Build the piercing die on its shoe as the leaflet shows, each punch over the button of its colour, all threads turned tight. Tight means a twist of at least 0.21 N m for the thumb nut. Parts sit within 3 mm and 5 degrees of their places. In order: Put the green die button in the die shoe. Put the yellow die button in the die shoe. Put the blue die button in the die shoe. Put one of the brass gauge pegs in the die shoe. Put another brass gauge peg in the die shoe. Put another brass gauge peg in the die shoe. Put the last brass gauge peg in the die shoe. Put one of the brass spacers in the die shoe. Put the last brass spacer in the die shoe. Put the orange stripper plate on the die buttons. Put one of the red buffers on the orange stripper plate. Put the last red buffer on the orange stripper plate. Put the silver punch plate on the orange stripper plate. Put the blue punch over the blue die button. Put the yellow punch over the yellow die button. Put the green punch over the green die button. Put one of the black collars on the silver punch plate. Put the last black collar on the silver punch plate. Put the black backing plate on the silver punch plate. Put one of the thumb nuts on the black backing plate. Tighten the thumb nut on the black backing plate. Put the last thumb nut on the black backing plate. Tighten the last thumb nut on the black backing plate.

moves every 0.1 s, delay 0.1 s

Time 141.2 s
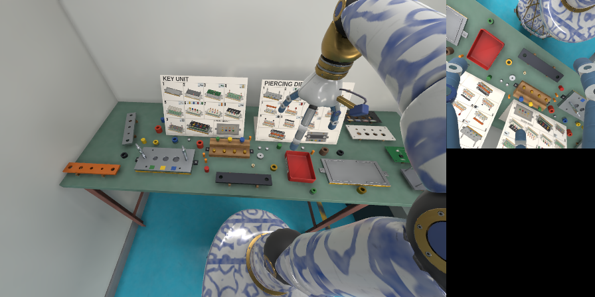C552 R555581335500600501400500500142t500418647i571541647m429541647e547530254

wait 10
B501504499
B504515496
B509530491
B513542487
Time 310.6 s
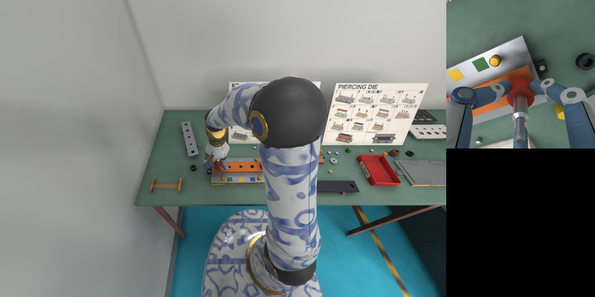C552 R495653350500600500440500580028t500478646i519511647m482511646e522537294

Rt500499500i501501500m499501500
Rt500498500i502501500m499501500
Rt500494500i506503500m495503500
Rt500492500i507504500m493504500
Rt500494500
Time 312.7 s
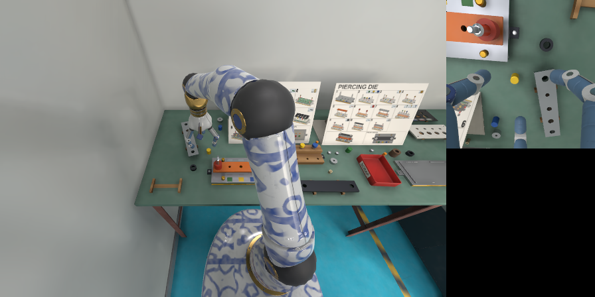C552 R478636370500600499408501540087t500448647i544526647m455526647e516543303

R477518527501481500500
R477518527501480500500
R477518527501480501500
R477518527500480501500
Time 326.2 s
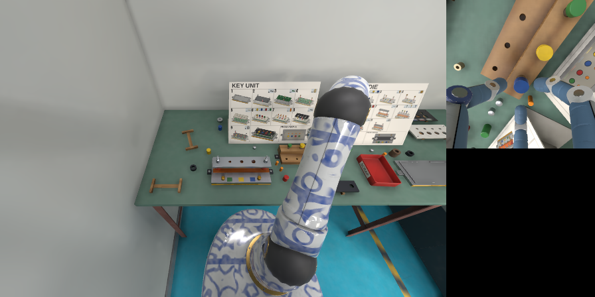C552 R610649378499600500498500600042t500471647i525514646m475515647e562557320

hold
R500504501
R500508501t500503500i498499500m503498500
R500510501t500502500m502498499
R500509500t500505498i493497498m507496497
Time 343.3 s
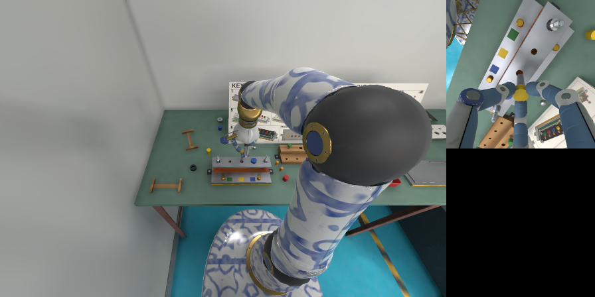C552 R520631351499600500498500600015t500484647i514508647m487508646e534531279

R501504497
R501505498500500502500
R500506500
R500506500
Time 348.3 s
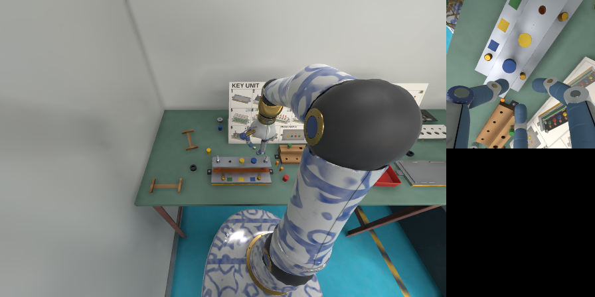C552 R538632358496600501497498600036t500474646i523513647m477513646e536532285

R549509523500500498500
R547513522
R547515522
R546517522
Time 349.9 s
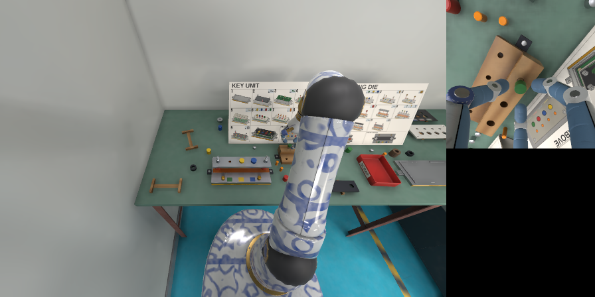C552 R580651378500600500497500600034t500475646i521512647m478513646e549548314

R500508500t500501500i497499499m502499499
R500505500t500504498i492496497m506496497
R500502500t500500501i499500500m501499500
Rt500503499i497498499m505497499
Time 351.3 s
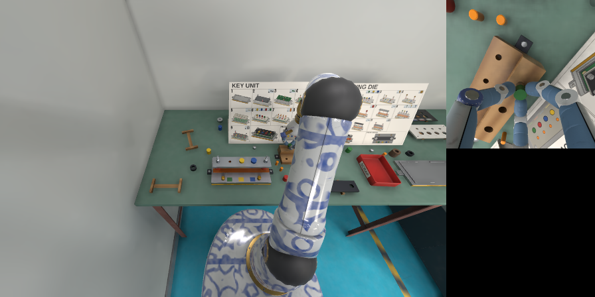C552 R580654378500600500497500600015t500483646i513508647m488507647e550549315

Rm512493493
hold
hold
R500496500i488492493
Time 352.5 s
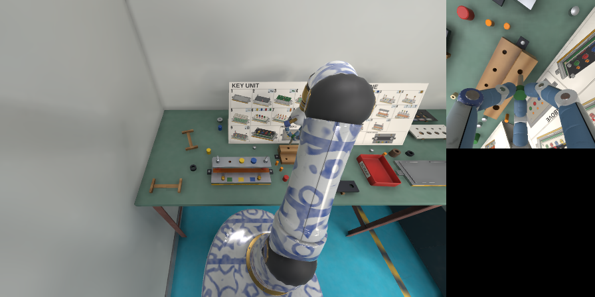C552 R578636377500600501497499600013t500485646i512507646m488507646e548544309

R457482483
R452490481
R450492481
R450493481
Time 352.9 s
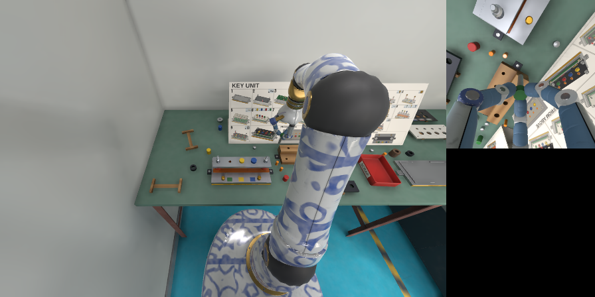C552 R560628370500600501497499600013t500485646i512507646m488507646e541537298

R450494481
R450494481
R450494481500500500500
R450494481
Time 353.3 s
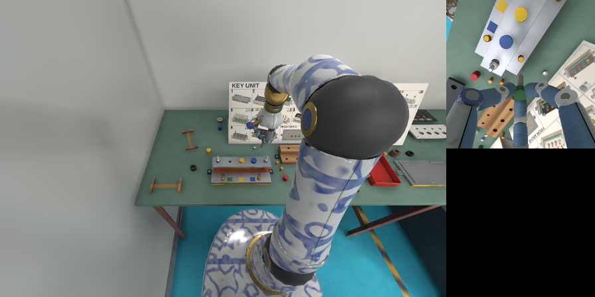C552 R539626362500600501497499600013t500485646i512507646m488507646e537533287

R450494481
R451495481
R451499482
R459506485
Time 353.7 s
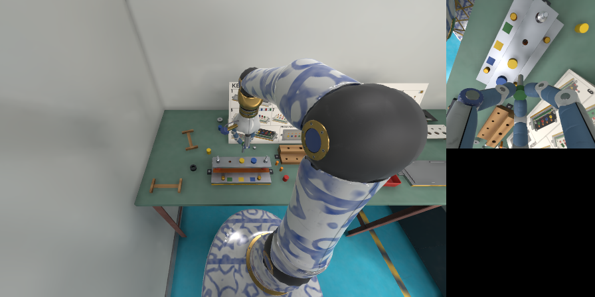C552 R518624354501600501497499600013t500485646i512507646m488507646e534531280

R470513489
R484516494
R495515498
R500510499
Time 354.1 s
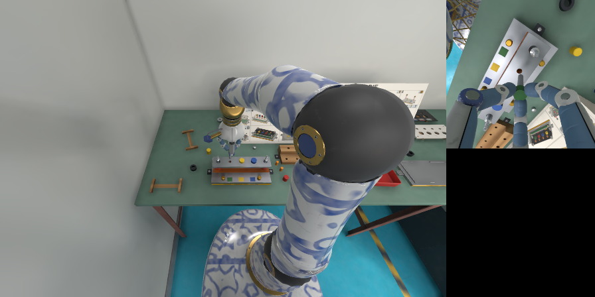C552 R507629350500600501497499600013t500485646i512507646m488507646e532531280

hold
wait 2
R500500500
R500502499499500501500t500510495i489491493m511494494
R501505499
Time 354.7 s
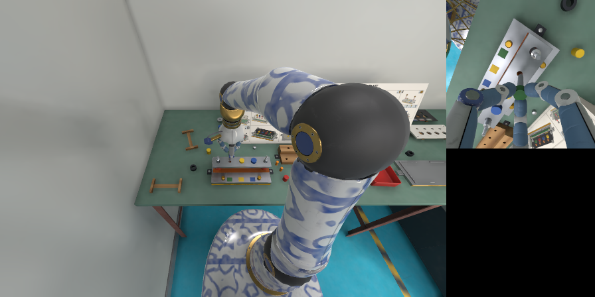C552 R507631350500600501497499600013t500485646i512507646m488507646e531532281

R501506499499500501500
R501506500
R500505500
R500505500
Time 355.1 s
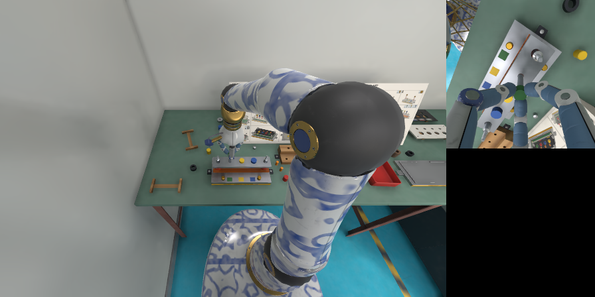C552 R507633350499600499497501600013t500485646i512507646m488507646e531532282

R500505500
R500506500
R500506500
R500505500
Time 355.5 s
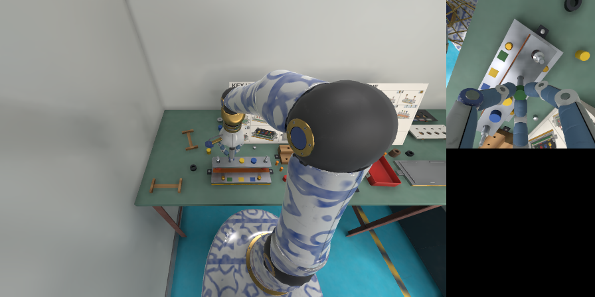C552 R507636350499600499497501600013t500485646i512507646m488507646e531532284

R500505500
R500506500
R500506500
R500505500
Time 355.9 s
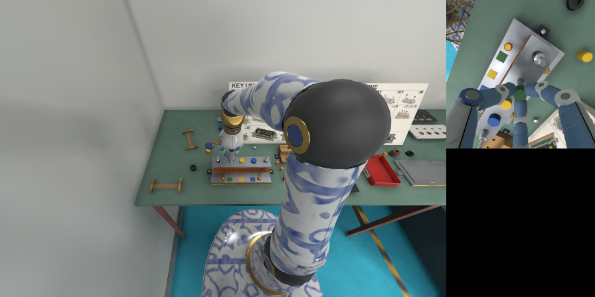C552 R507638350499600499497501600013t500485646i512507646m488507646e530533285

R500505500
R500506500
R500506500
R500505500
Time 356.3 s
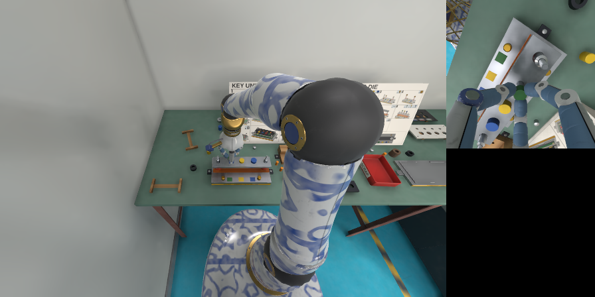C552 R507641350499600499497501600013t500485646i512507646m488507646e530533286

R500505500
R500506500
R500506500
R500505500
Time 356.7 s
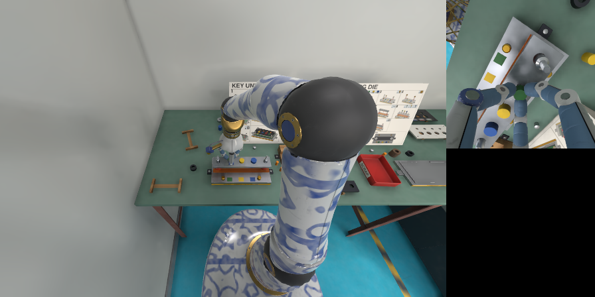C552 R507643350499600499497501600013t500485646i512507646m488507646e529534287

R500505499
hold
R500501500
hold
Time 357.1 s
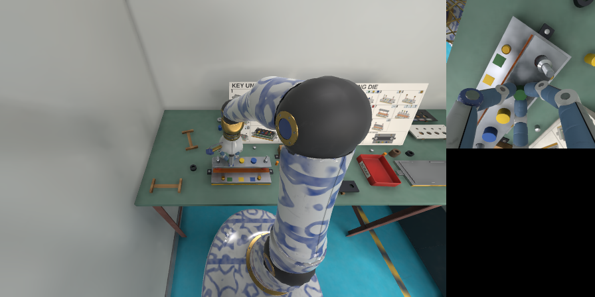C552 R507645350499600499497501600013t500485646i513507646m489507646e529534288

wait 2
Rt500508496i491494495m508494495
Rt500503498i496497498m503498498
R500500500t500499500i501500500m500501500
Rt500499500i501501500m499501500
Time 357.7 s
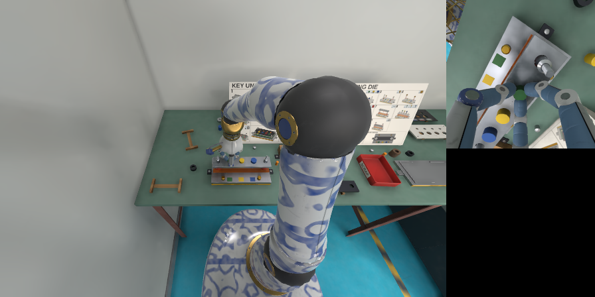C552 R507645350499600499497501600013t500484646i513507646m488507646e529534288

Rt500499500i502501500m499501500
Rt500498500i502501500m498501500
Rt500495500i505503500m494503500
Rt500492500i508505500m491505500
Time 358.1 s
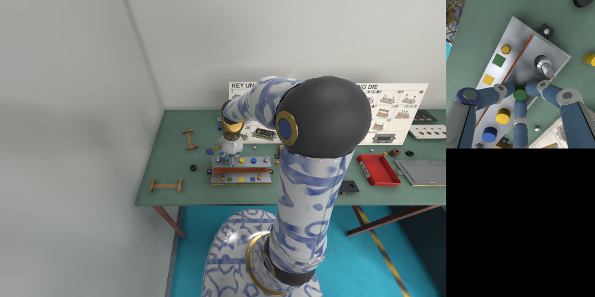C552 R507645350499600499497501600017t500482646i514508646m487508646e529534288

hold
Rm495503501
R500499500i502501501
R500493500
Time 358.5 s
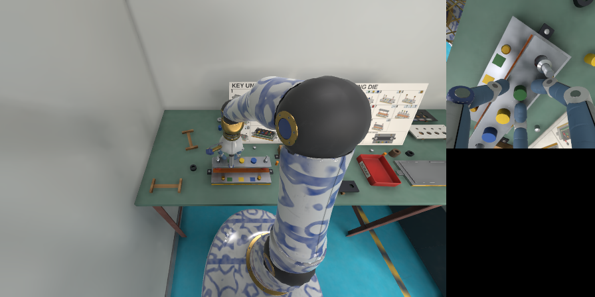C552 R507645350499600499497501600034t500474646i522512646m479512646e529534288

R500486500m498501501
R500475500m499500500
R499467500t500497501i502501500m497502500
R487468502t500494501i505503500m495503500
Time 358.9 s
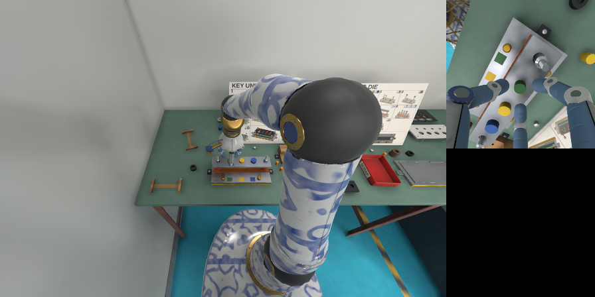C552 R507640350499600499497501600036t500474646i523513647m477513647e530533285

R473476503
R460490505500500499500t500497500
R454504506
R453515506
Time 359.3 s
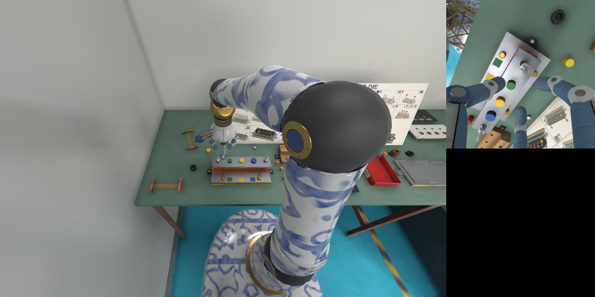C552 R498630351499600500497500600047t500468647i527515647m473516647e528533284

R455521505
R458527504501500500500
R462532504e473516520
R466536504e472517519
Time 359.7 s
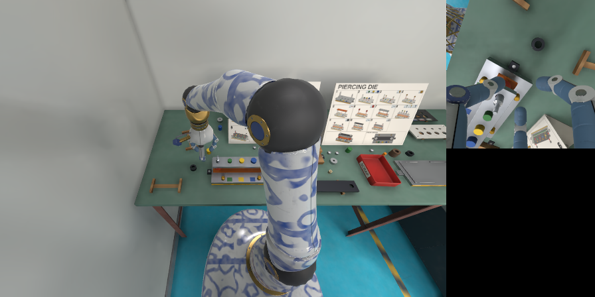C552 R479638353500600499497501600048t500468647i527516647m472516647e519538294

R470539504
R479538503
R489535501
R497526500
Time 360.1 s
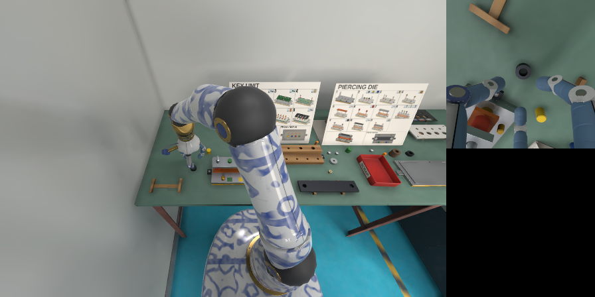C552 R466654355501600499497501600048t500468647i527516647m472516647e508546302

R500519500
R501510501501500500500
R501504500
hold
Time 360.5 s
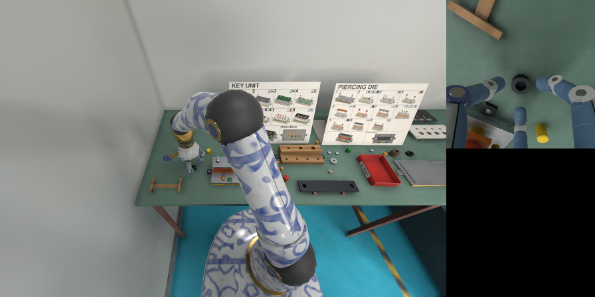C552 R465662355500600500498500600048t500468647i527516647m472516647e505549305

hold
R500503500
R500508501t500503500i497498500m503499500
R500511501t500503499i496498499m503498499
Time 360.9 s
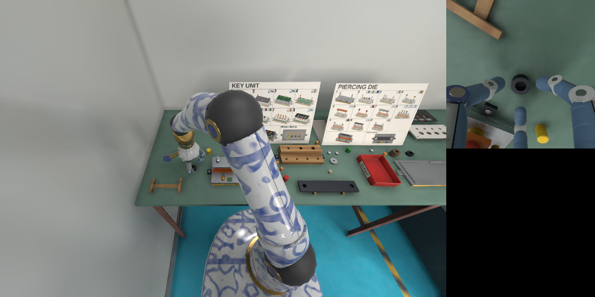C552 R465663355500600500498500600048t500468647i527516647m472516647e505549305

R500510500t500507498i492495497m508495497
R501508500t500501500i499500500m501499500
R501505500t500504499i496498499m504498499
R500502500t500499501i502501501m498501501
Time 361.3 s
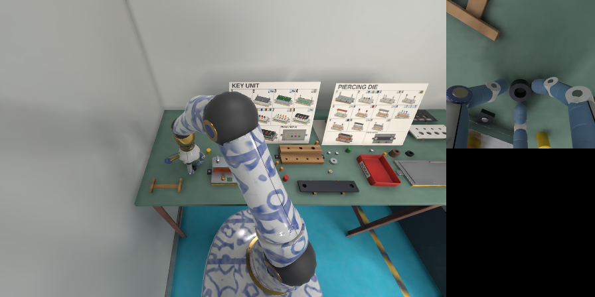C552 R465667355500600500498500600036t500474646i522513645m478513645e504551307

Rm499501501
Rt500501501i500500501m500500501
Rt500504501i497498501m503498501
Rt500505500m504498500
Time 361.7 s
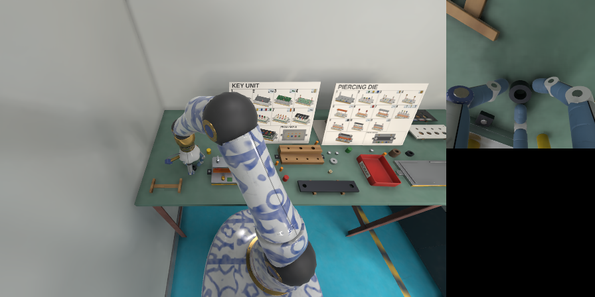C552 R465668355500600500498500600037t500473647i523513646m477513646e504551307

Rt500506500i496498500m504498500
Rt500506500i495497500m505497500
Rt500506500i495497500
Rt500502499i499499499m501499499
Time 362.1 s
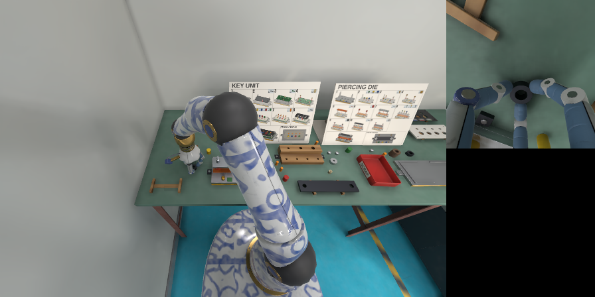C552 R465667355500600500498500600027t500480647i519511647m481511647e504551307

Rt500506497i494496497m506497497
Rt500510495i488493494m511493494
Rt500512494i485491492m514492493
Rt500511495
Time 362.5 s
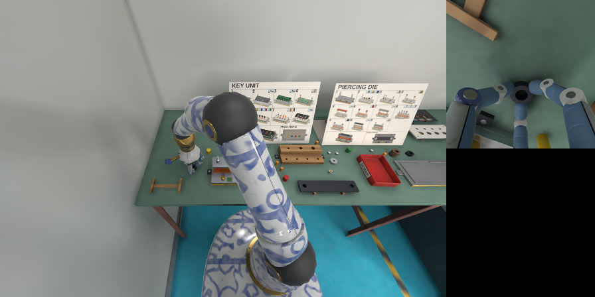C552 R465667355500600500498500600024t500481647i518511647m482510646e504551307

hold
hold
R500496500
R500491500
R501482500
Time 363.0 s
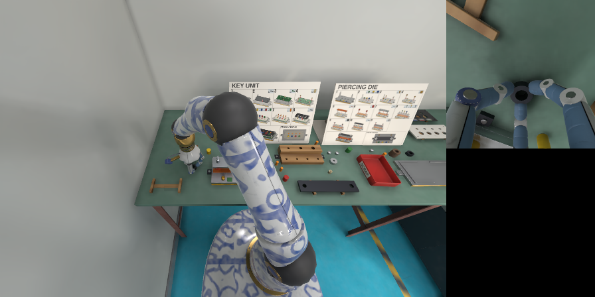C552 R465667355500600500498500600023t500482646i518511647m483510646e504551307

R502472500
R506463499
R512457498
R521458496
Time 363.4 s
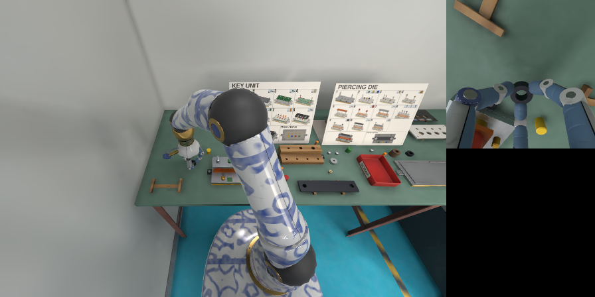C552 R466656355500600501497499600023t500482646i518511647m483510646e508546303

R528461495
R533464495
R536465495
R537467494
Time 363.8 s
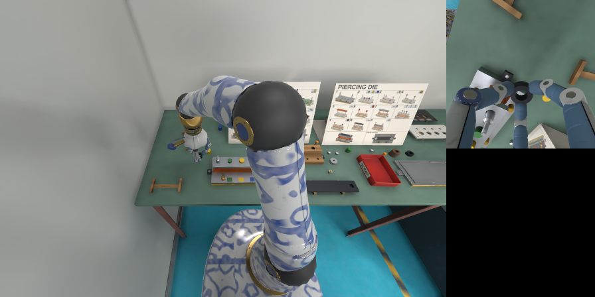C552 R477640353500600501497499600023t500482646i518510647m483510646e517538294

R536470494
R532484495
R525499496
R514510498
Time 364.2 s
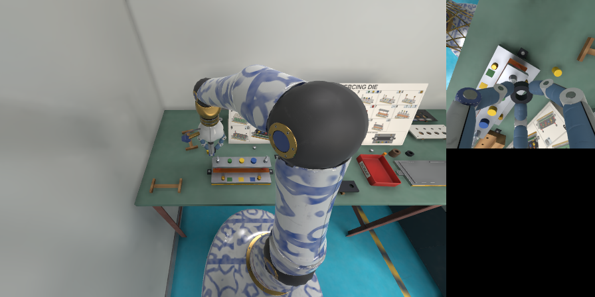C552 R491629351500600501497499600023t500482646i518511647m483510646e526533285

R505512499
R500508500
R500503500
hold
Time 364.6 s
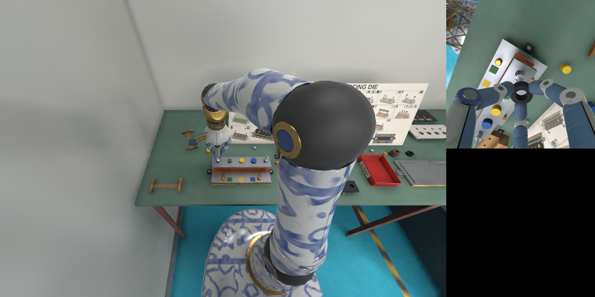C552 R495633350500600501497499600023t500482646i518511647m483510646e527533285

hold
R500506499
R500511498
R500514498
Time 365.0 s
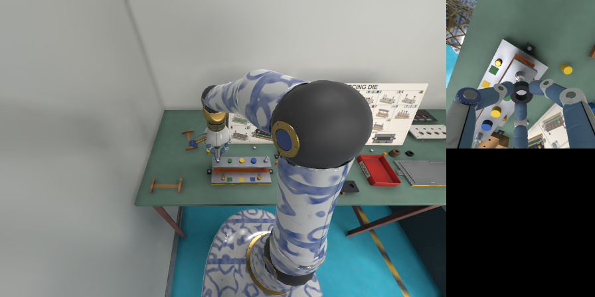C552 R495634350500600501497499600023t500482646i518511647m483510646e527533285

R500513499
R500512500
R500511500
R500511500
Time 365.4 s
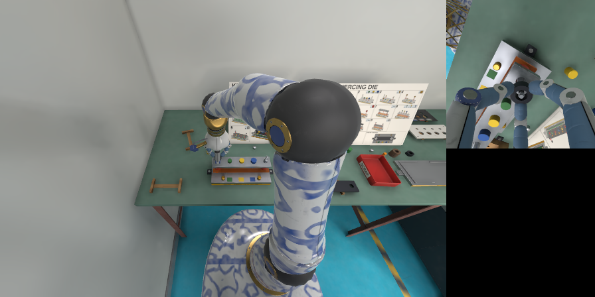C552 R495640350500600501497499600023t500482646i518511647m483510646e526534287

R500511500
R500509500
R500507500
R500504500
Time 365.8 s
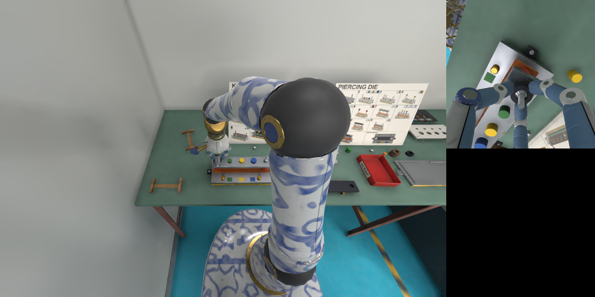C552 R495644350500600500498500600023t500482646i518511647m483510646e524535289

R500502500
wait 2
Rt500508497i489493495m510495496
Rt500503499i496498499m504498499
Rt500499500i501500500m499500500
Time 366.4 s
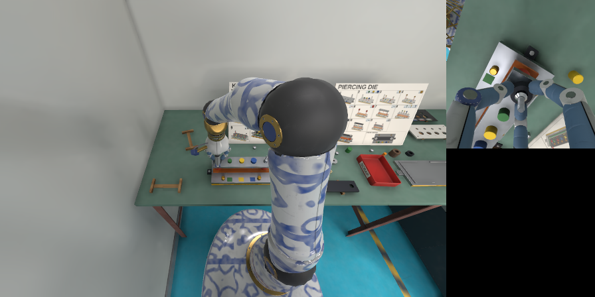C552 R495645350500600501498499600024t500481647i518511647m482511646e524535290

Rt500499500i501501500m499500500
Rt500498499i501501499m499501499
Rt500498499i502501499m498501499
Rt500494500i505502500m495503500
Rt500492500i506503500m493504500
